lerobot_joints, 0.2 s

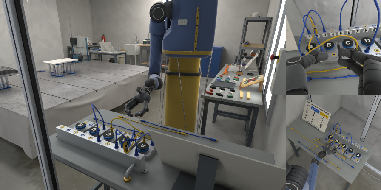R joints -14 4 -7 118 31 -43 95, 690 -320 129, 82 -28 -50, -41 -90 -17, 25, tips 0 -25 159, 15 23 160, -15 23 160. Torso joints 925. Base. Camera 1641 -108 605, -93 -15 -34, -16 99 0
{"j1.pos": -13.9, "j2.pos": 4.2, "j3.pos": -7.2, "j4.pos": 118.0, "j5.pos": 30.6, "j6.pos": -42.8, "j7.pos": 95.2, "grip.pos": 16, "thumb_x.pos": 0.0, "thumb_y.pos": -24.6, "thumb_z.pos": 159.0, "index_x.pos": 15.2, "index_y.pos": 22.9, "index_z.pos": 160.1, "middle_x.pos": -15.2, "middle_y.pos": 22.8, "middle_z.pos": 160.0, "t1.pos": 925.0, "forward.pos": 0.0, "left.pos": 0.0, "turn_left.pos": 0.0}

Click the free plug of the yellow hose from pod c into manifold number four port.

{"j1.pos": -9.9, "j2.pos": 2.3, "j3.pos": -6.1, "j4.pos": 118.7, "j5.pos": 25.9, "j6.pos": -55.3, "j7.pos": 100.1, "grip.pos": 16, "thumb_x.pos": 0.0, "thumb_y.pos": -24.9, "thumb_z.pos": 159.0, "index_x.pos": 15.2, "index_y.pos": 23.1, "index_z.pos": 159.9, "middle_x.pos": -15.2, "middle_y.pos": 23.3, "middle_z.pos": 160.2, "t1.pos": 924.4, "forward.pos": -0.1, "left.pos": 0.0, "turn_left.pos": 0.0}
